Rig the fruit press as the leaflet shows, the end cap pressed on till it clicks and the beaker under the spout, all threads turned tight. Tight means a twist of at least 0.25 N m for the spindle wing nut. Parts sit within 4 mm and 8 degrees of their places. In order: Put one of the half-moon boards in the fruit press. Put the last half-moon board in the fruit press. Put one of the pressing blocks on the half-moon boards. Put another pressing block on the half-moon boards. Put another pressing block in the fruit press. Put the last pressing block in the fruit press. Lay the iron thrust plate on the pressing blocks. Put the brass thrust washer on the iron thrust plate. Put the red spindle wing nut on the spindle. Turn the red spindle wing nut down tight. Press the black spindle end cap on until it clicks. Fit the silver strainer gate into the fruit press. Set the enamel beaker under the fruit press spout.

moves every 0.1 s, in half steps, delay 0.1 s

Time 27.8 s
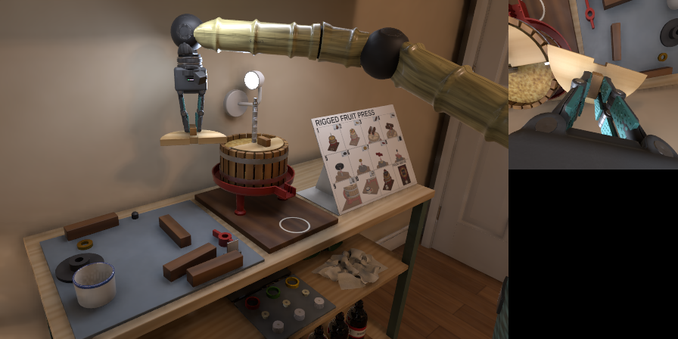C522 R456563492502600492403500475018e573514478

R533494544500464500500
R540500542500464500500
R548502542500468500500
R564504546501476499500
R577506553500484500500
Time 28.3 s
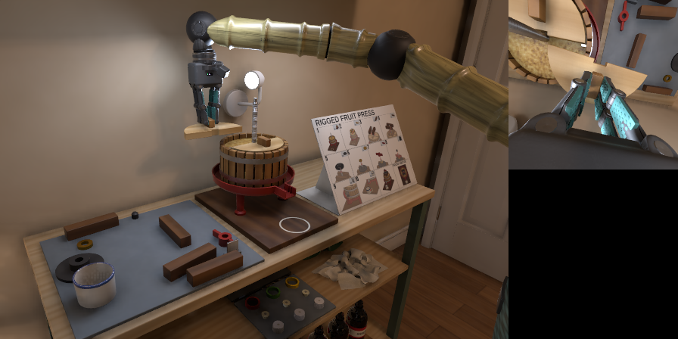C522 R468562506505600493418500443018e584515485

R581506555
R575506552499498499500
R557504539
R537502525
R520500511
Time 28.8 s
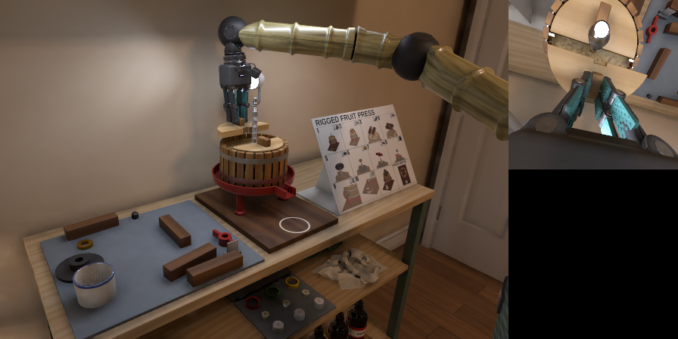C522 R486564519505600493421500438018e600516493

hold
hold
hold
R499498499
hold
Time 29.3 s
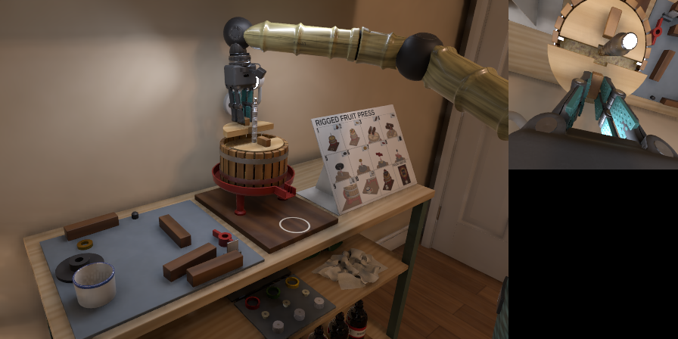C522 R488564520505600493421500438018e601516493

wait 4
R500498497
hold
hold
hold
R503506492
R508516486501500501500
R508522486
